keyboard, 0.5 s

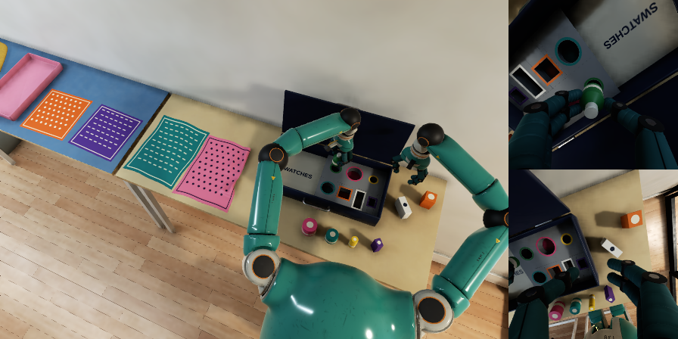R 474 1110 608, 0 100 1, 78 0 -62, 40, tips 0 -29 145, 12 28 147, -12 28 147. L 273 1194 739, 0 100 0, -46 0 89, 28, tips 0 22 145, 12 -23 146, -12 -22 146. Base. Camera 1329, -4 87 50, 100 4 0

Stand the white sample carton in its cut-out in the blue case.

R> d12 f36 s12 q20 x1 L> d5 f5 w3 x15
